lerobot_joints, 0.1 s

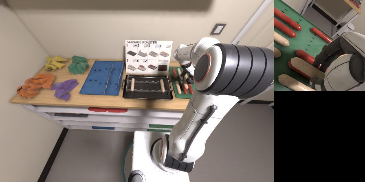R joints 9 13 108 -61 69 84, 566 -206 958, 1 2 -100, 1 -100 -2, 21, tips 21 46 177, 34 88 178, 9 88 178, -14 59 80, -31 59 73. Torso joints 477. Base. Head 3 53. Camera 15 160 1535, 60 3 -80, 5 -100 0
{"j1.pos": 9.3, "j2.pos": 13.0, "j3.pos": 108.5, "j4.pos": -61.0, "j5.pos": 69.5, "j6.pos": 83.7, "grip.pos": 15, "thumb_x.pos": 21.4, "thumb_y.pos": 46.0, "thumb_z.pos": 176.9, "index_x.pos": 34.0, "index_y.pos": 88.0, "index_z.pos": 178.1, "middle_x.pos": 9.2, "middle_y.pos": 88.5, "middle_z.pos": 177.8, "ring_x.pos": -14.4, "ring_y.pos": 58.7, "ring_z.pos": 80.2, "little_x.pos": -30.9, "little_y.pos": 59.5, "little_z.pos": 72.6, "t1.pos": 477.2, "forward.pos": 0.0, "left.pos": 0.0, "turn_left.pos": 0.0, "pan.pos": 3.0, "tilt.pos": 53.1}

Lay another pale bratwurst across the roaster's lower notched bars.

{"j1.pos": 3.8, "j2.pos": 11.5, "j3.pos": 108.5, "j4.pos": -60.5, "j5.pos": 74.9, "j6.pos": 84.1, "grip.pos": 5, "thumb_x.pos": 22.3, "thumb_y.pos": 59.4, "thumb_z.pos": 173.4, "index_x.pos": 33.0, "index_y.pos": 81.2, "index_z.pos": 176.2, "middle_x.pos": 8.8, "middle_y.pos": 82.2, "middle_z.pos": 175.6, "ring_x.pos": -14.3, "ring_y.pos": 60.5, "ring_z.pos": 79.1, "little_x.pos": -30.3, "little_y.pos": 59.5, "little_z.pos": 72.2, "t1.pos": 477.2, "forward.pos": 0.0, "left.pos": 0.1, "turn_left.pos": 0.0, "pan.pos": 3.0, "tilt.pos": 53.1}
